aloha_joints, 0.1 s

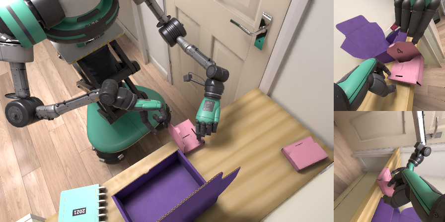R joints 40 33 -45 116 32 -59 -42, 538 -34 70, 65 -11 -76, 12 99 -5, 15, tips 15 25 124, 15 68 125, 6 43 74, -10 41 66, -21 39 60. L joints 43 14 -17 77 62 -62 -54, 638 71 29, 21 -27 -94, -46 82 -34, 16, tips 15 -25 124, 15 -70 126, 6 -43 75, -9 -40 66, -22 -39 59. Torso joints 163. Base. Camera 909 -230 792, -47 30 -83, 64 77 -9
[0.752, 0.243, -0.304, 1.341, 1.090, -1.079, -0.945, 0.17, 0.015, -0.025, 0.124, 0.015, -0.070, 0.126, 0.006, -0.043, 0.075, -0.009, -0.040, 0.066, -0.022, -0.039, 0.059, 0.706, 0.581, -0.790, 2.032, 0.560, -1.026, -0.738, 0.16, 0.015, 0.025, 0.124, 0.015, 0.068, 0.125, 0.006, 0.043, 0.074, -0.010, 0.041, 0.066, -0.021, 0.039, 0.060, 0.163, 0.000, 0.000, 0.000]

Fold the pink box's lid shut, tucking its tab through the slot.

[0.753, 0.242, -0.310, 1.327, 1.085, -1.082, -0.951, 0.13, 0.015, -0.025, 0.124, 0.016, -0.063, 0.125, 0.006, -0.044, 0.074, -0.009, -0.040, 0.066, -0.021, -0.039, 0.060, 0.784, 0.473, -0.823, 1.906, 0.550, -1.035, -0.754, 0.16, 0.015, 0.025, 0.124, 0.014, 0.069, 0.125, 0.006, 0.043, 0.075, -0.010, 0.041, 0.066, -0.021, 0.039, 0.060, 0.162, 0.000, 0.000, 0.000]
